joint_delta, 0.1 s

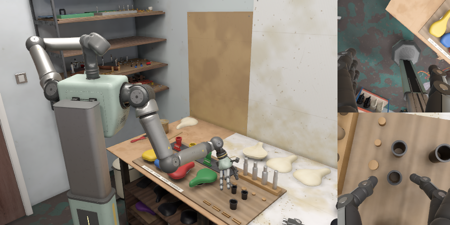R joints -15 21 26 92 33 -86 143, 273 -664 90, -16 -44 -88, -95 31 2, 59, tips 0 -39 145, 23 102 129, 0 37 147, -23 103 129. L joints 149 43 -128 116 -79 38 -118, 451 262 537, 0 0 -100, 0 -100 0, 126, tips 0 76 145, 23 -74 147, 0 -74 147, -23 -74 147. Torso joints 870. Base. Camera -1139 -769 1059, 88 29 -36, 29 -95 -5

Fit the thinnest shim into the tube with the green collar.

R503491505478459520533492t500505500i500500500m500495500r500500500 L499500500500501499501500 B500500500
